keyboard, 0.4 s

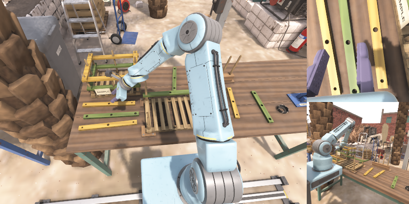R -207 603 488, -72 69 -6, -8 0 100, 43. Base. Head -6 54. Camera 756, 0 81 58, 100 0 0

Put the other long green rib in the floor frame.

> a71 f54 s19 j1
